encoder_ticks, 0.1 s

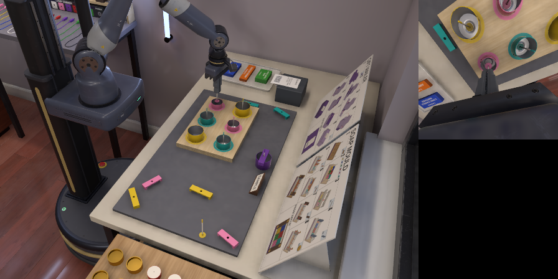R joints -28 42 88 0 50 38, 466 214 114, 0 0 -100, -18 -98 0, 2. Torso joints 510. Base. Camera 915 -949 971, -29 69 -67, 92 38 0
1731,2522,3054,2046,2614,2482,2,510,0,0,2048

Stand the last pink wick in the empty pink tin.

1731,2526,3055,2046,2610,2482,0,510,0,0,2048
